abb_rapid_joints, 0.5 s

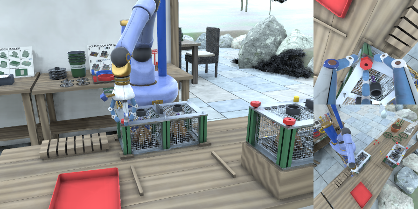R joints -4 38 -34 103 27 48 138, 492 -172 163, -1 0 -100, -100 2 1, 46, tips 0 -30 147, 27 15 147, -27 16 147. Torso joints 582. Base. Camera 1535 -316 584, -91 24 -33, 27 96 -3
MoveAbsJ [-3.6,38.0,-33.7,102.7,27.3,48.0,138.0], vmax, fine, tool0;
g_MoveTo 45.6;
Set_thumb [0.0,-30.4,146.8];
Set_index [27.0,15.2,146.8];
Set_middle [-26.6,15.8,146.6];
Set_torso [581.9];
Set_base [0.0,0.0,0.0];

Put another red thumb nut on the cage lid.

MoveAbsJ [-4.3,33.9,-34.5,101.5,23.4,52.3,140.9], vmax, fine, tool0;
g_MoveTo 46.1;
Set_thumb [0.0,-31.4,146.8];
Set_index [27.3,14.7,146.5];
Set_middle [-26.5,15.5,146.7];
Set_base [0.0,0.1,0.0];
